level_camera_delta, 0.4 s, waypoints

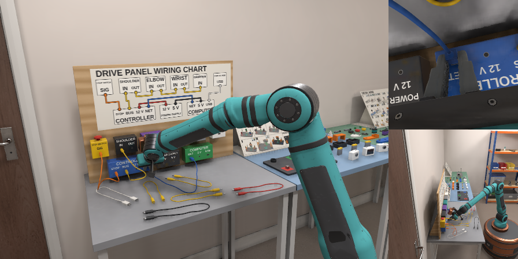R -237 458 1138, -31 67 68, -91 0 -41, 14. Camera 517, -1 24 97, 100 4 0

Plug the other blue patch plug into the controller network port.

R496500509500500500486
